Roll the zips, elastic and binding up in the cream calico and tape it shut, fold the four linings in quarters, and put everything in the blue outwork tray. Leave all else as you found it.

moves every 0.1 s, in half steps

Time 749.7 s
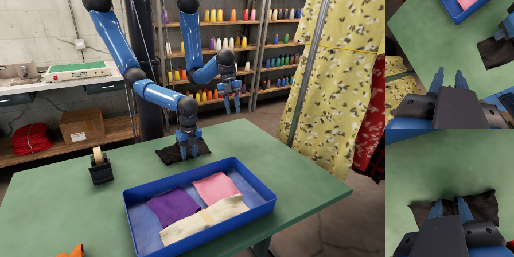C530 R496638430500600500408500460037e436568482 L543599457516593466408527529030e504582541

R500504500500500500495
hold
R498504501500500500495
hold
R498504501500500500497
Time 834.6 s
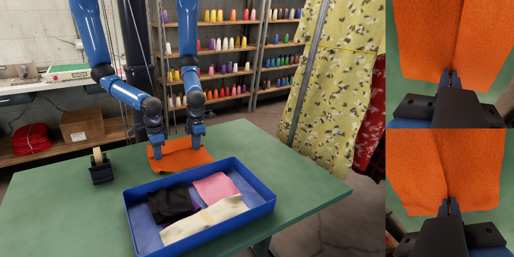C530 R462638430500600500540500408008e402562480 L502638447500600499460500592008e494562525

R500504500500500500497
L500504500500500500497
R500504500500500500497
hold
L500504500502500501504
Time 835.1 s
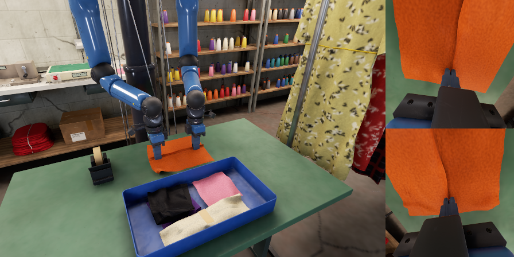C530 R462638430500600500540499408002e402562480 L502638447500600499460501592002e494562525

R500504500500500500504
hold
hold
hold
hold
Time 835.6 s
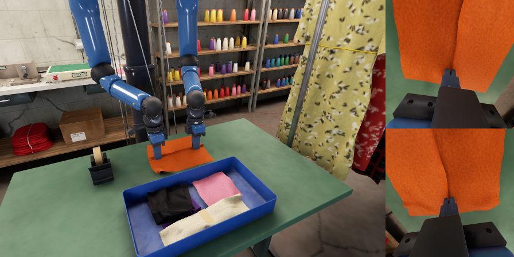C530 R462638430500600499540499408002e402562480 L502638447500600500460500592002e494562525

hold
hold
R500490500 L500490500498500499500
R500478500498500499500 L501476502
R500470500 L501470502496498499500
R500468500496500499500 L499468502
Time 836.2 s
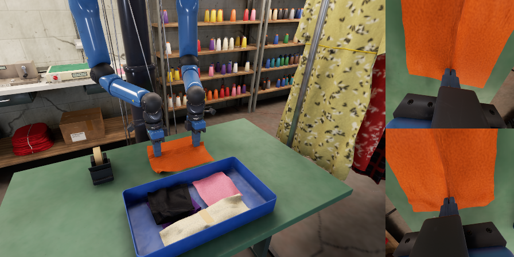C530 R463633429501600498540498408002e401562481 L503633448501600498459502591002e494562527

R498468501 L499468502498500499500
R498468501498498499500 L500468500498500499500
R500468500498498499500 L500468500496498499500
R501468498496500499500 L500468500
R501468498496500499500 L500468500499500498500
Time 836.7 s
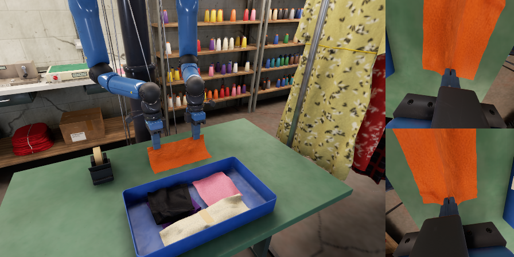C530 R462624429502600495541495409002e399562482 L503624448501600495459505591002e494562530

R500468500 L499466502499500498500
R499466502498498499500 L499466502496500499500
R499466502 L499466502
R500466500496500499500 L500464500498498499500
R500464500 L500464500497498497500
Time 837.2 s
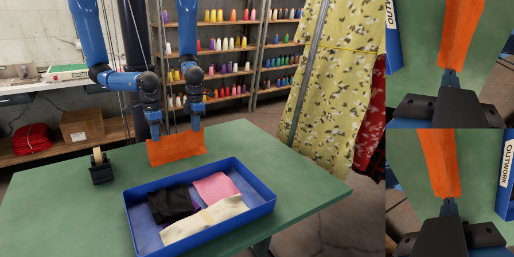C530 R462615430503600492541492409002e398562483 L503614448503600493458508590002e494562531

R500464500498498499500 L500466500
R500464500499498498500 L499466502498500499500
R500464500497500497500 L499464502498500499500
R500466500496500499500 L499466502498498499500
R500480500 L500480500498498499500
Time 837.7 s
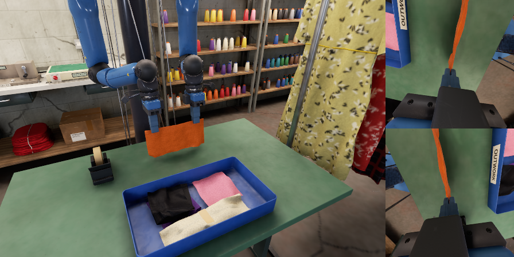C530 R462605430505599490542489410002e397562484 L502605448504599491457510590002e494562532

L500494500
R500500500
hold
hold
hold
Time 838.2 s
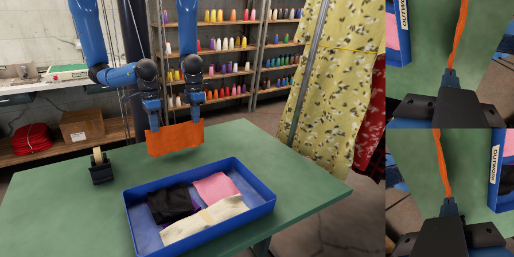C530 R462605430505599490542489410002e398562484 L502605448504599490458510590002e494562532

hold
hold
hold
hold
hold
hold
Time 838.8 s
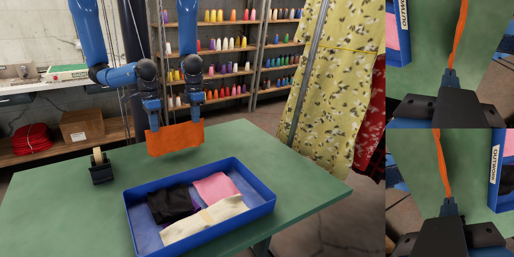C530 R462605430504599490542489410002e398562484 L502605448504599490458510590002e494562532

R493498517 L493498517
R483498535498500499500 L485498535498500499500
R481498542 L482498540496500499500
R482498540498500499500 L482498540
R483500535498500499500 L483498535498500499500
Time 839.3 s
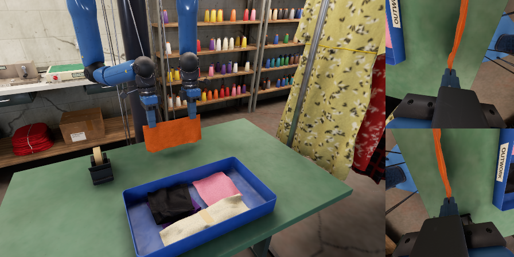C530 R458605439505599488542487410002e391562488 L498605457505599489458512590002e494561541

R487500529499500498500 L485500529
R488500526 L488500526498500499500
R489500524498500499500 L488502526
R488506526 L488504526
R488510526 L489510524
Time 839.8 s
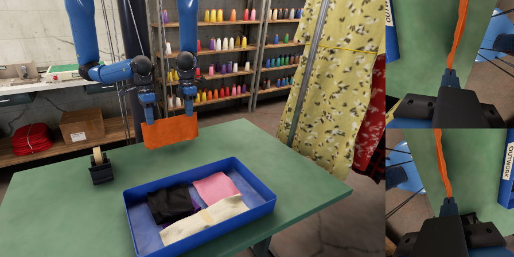C530 R455606446506599487542486410002e383561492 L495606464505599488458514590002e494560550

R490514520 L490514520
R494518513 L494518513
R500518500504500501500 L500518500502500501500
R507516485506500502500 L507516485504500501500
R512516474506500502500 L511516476506500502500
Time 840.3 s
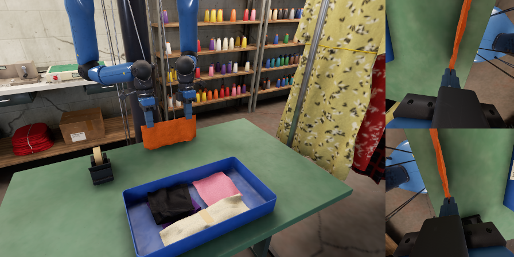C530 R454610446505599490542489410002e383561493 L495610465505599489458512590002e495560551

R513516471505500504500 L512516472507500504500
R512514472507500504500 L512514472509500505500
R511514476509500505500 L512514474510500503500
R510514480511500505500 L511514478510500503500
R511514478511500505500 L511514478511500505500
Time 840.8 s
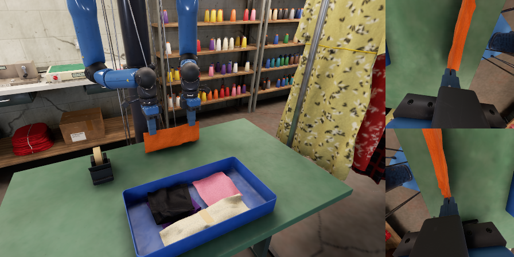C530 R458615439501600498542498409002e392562488 L498615458501600498457502590002e493562539

R511516476511500505500 L511516476511500505500
R512518474511500505500 L512518474511500505500
R514524469515500507500 L513524471515500507500
R516528467517500507500 L516528467517500507500
R517532465519500508500 L517532465518500510500
